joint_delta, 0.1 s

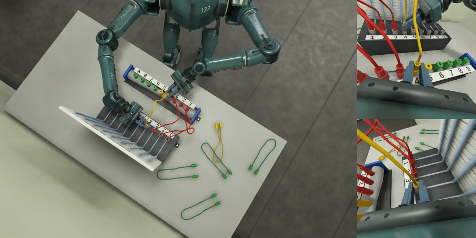R joints 92 33 -81 54 -58 60 -49, 683 -150 124, 38 70 -60, 88 -47 1, 13. L joints 111 27 -108 110 -128 33 65, 515 -64 119, 58 -63 -51, -74 -67 -1, 15. Torso joints 195. Base. Camera 773 24 1187, -13 -2 -99, -13 99 0

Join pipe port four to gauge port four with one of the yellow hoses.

R486487493480497505492487 L488488487485516495488485 T498
